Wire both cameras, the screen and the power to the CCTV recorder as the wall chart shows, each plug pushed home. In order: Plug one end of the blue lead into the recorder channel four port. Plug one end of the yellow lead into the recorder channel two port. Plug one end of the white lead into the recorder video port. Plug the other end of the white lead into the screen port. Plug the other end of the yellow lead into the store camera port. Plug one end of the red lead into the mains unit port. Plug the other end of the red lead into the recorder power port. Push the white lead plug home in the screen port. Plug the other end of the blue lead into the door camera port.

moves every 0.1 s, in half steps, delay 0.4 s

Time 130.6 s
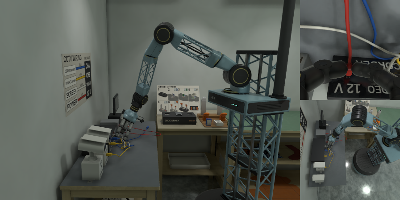C512 R451641637452588495508498400006t500484658i530596675m500513661r470594676e522475606

hold
hold
hold
Rt500515491m500476484
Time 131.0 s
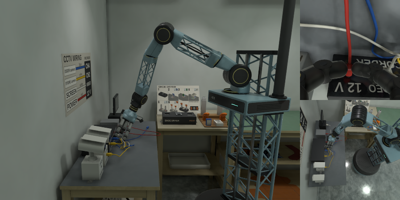C512 R450640637453588495508498400006t500484658i530596675m500513661r470594676e522475607

R490500500m500475484
R487500499501500502500
R483500497501498502500
R481500496
R478500496498498501500
R477502494
R477502494498498501500
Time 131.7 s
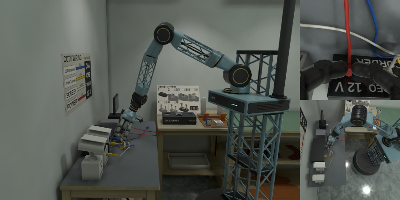C512 R450640637452588495508498400006t500484658i530596675m500513661r470594676e522475607

R475500493
R473502492500500500500
hold
hold
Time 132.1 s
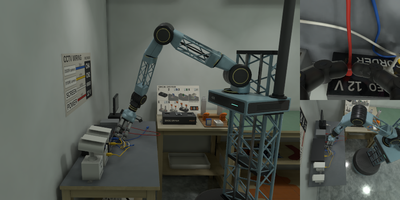C512 R449640637452588493511499401006t500484658i530596675m500513660r470595676e521476608

R474502491
hold
hold
R474502491498500501500t500514492i500501500m500477486r500503499
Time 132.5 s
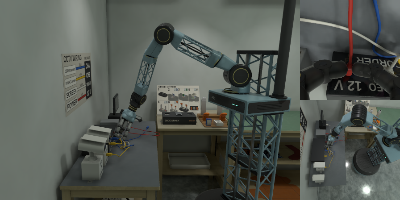C512 R449640637452588493513499401006t500484658i530596675m500513660r470594676e521476608

R475502493t500506496i500513493m500488493r500510495
R481502494t500497499i500522486m500502498r500518490
R487500495t500494501i500523484m500507500r500519489
R496500498t500493501i500522484m500507501r500515490
R511500502502502499500t500494501i500518485m500507501r500511492
R518498502t500497500i500514488m500503500r500514488
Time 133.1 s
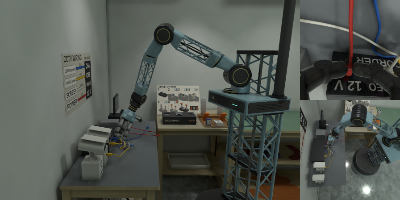C512 R449640637452587492513498401006t500484657i530599674m500513660r470597675e521476609

R522496500t500499500i500510491m500501500r500509493
R526488506t500501500i500503497m500499500r500505496
R527478518t500499500i500496504m500501500
R522474546499500498500t500498500i500494506m500502500
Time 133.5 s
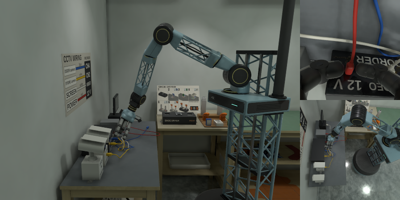C512 R448640637452587492514499401017t500479658i530620660m500519660r470615665e521476608

R509474576
R501480607
R495482620499498498500
R494484625498498497500i500499501
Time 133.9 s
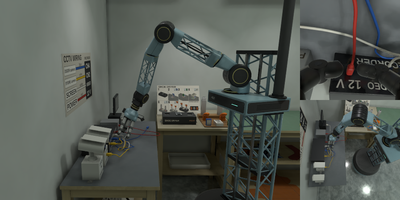C512 R453638639452587493513499401021t500477657i530630651m500521660r470625657e523473608

R491484628
R493490627
R491494625499500498500
R491504625
